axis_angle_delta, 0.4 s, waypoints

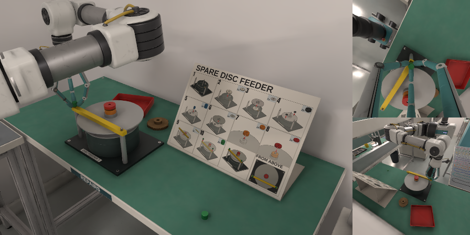R 425 57 148, 0 0 -100, 100 1 0, 14, tips 0 -13 199, 11 7 199, -12 7 198. Base. Camera -64 -774 627, 67 54 -51, 62 -78 0

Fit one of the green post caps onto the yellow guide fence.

position: 0.0 0.0 0.1; gripper: 1.5; thumb: 0.0 -0.2 0.0; index: 0.1 0.1 0.0; middle: -0.1 0.1 0.0
base: 0.0 0.0 0.0
